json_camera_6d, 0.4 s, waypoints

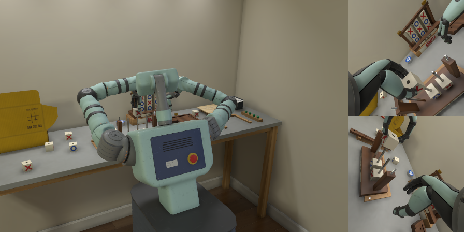R -55 -29 1770, -2 94 34, -93 -14 33, 48, tips 12 9 105, 18 69 106, 3 70 105. L -204 -39 1662, -2 94 33, 49 30 -82, 33, tips 13 -15 104, 18 -61 106, 3 -61 106. Base. Camera 1526, 2 -94 -34
{"right": {"position": [-0.055, -0.029, 1.770], "rotation": [-0.359, 0.307, -0.882, -0.933, -0.142, 0.330], "gripper": 0.048, "thumb": [0.012, 0.009, 0.105], "index": [0.018, 0.069, 0.106], "middle": [0.003, 0.070, 0.105]}, "left": {"position": [-0.204, -0.039, 1.662], "rotation": [0.872, -0.145, 0.467, 0.489, 0.299, -0.820], "gripper": 0.033, "thumb": [0.013, -0.015, 0.104], "index": [0.018, -0.061, 0.106], "middle": [0.003, -0.061, 0.106]}, "base": [0.000, 0.000, 0.000]}

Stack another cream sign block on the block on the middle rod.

{"right": {"position": [-0.055, -0.029, 1.770], "rotation": [-0.359, 0.307, -0.882, -0.933, -0.142, 0.331], "gripper": 0.049, "thumb": [0.012, 0.008, 0.105], "index": [0.018, 0.069, 0.106], "middle": [0.003, 0.069, 0.105]}, "left": {"position": [-0.205, -0.006, 1.673], "rotation": [0.876, -0.142, 0.461, 0.481, 0.299, -0.824], "gripper": 0.019, "thumb": [0.013, -0.027, 0.102], "index": [0.017, -0.054, 0.104], "middle": [0.003, -0.057, 0.104]}, "base": [0.000, 0.000, 0.000]}
